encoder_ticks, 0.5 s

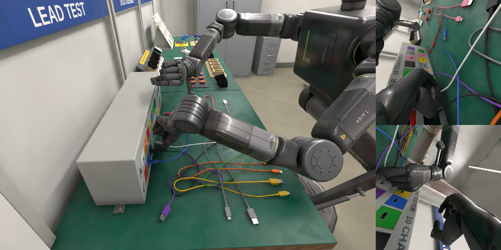R joints 100 13 -116 74 91 32 -71, 660 127 207, 89 45 2, -44 87 22, 10, tips 18 29 106, 17 65 108, 6 44 74, -10 40 66, -21 39 60. L joints 52 25 -22 75 -115 76 97, 641 200 21, 50 1 -87, -3 100 0, 0, tips 18 -41 107, 19 -51 108, 6 -46 62, -10 -44 55, -22 -42 50. Torso joints 221. Base. Camera 570 688 431, -2 -83 -56, -100 4 -2
3190,2201,731,2895,3087,2409,1237,10,18,29,106,17,65,108,6,44,74,-10,40,66,-21,39,60,2642,2337,1798,2904,745,2908,3154,0,18,-41,107,19,-51,108,6,-46,62,-10,-44,55,-22,-42,50,221,0,0,2048

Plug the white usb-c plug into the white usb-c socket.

3190,2202,732,2896,3088,2408,1236,10,18,29,106,17,65,107,6,44,74,-10,40,66,-21,39,60,2651,2342,1796,2908,764,2941,3154,0,17,-44,105,20,-46,106,6,-45,63,-10,-43,56,-22,-42,50,221,0,0,2048
